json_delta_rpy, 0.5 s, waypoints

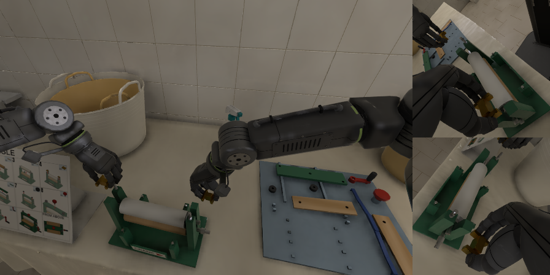R 415 -32 237, -9 -21 -97, 48 85 -23, 29, tips 13 19 104, 18 61 106, 3 61 106, -11 55 103, -23 56 92. L 473 249 250, 6 17 -98, 29 94 18, 29, tips 13 -17 105, 18 -59 106, 3 -59 105, -10 -53 103, -23 -54 92. Base. Camera 140 -5 661, 77 -6 -63, -7 -100 0

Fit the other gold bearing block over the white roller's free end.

{"right": {"position": {"x": -12.1, "y": 53.1, "z": 12.0}, "rotation": {"roll": 0.7, "pitch": 1.5, "yaw": 11.5}, "grip": 0.18, "thumb": {"thumb_x": 0.7, "thumb_y": 11.9, "thumb_z": -2.4}, "index": {"index_x": -0.3, "index_y": -7.5, "index_z": -1.4}, "middle": {"middle_x": 0.1, "middle_y": -5.5, "middle_z": -1.4}, "ring": {"ring_x": 0.0, "ring_y": -0.2, "ring_z": 0.0}, "little": {"little_x": -0.1, "little_y": -0.2, "little_z": 0.0}}, "left": {"position": {"x": -0.1, "y": -0.5, "z": -0.1}, "grip": 0.19, "thumb": {"thumb_x": 0.4, "thumb_y": -13.0, "thumb_z": -2.9}, "index": {"index_x": 0.0, "index_y": 8.3, "index_z": -2.6}, "middle": {"middle_x": 0.3, "middle_y": 4.8, "middle_z": -1.5}, "ring": {"ring_x": 0.0, "ring_y": -0.8, "ring_z": 0.0}, "little": {"little_x": -0.1, "little_y": 0.1, "little_z": 0.0}}, "base": {"forward": 0.2, "left": 0.8, "turn_left": 0.0}}
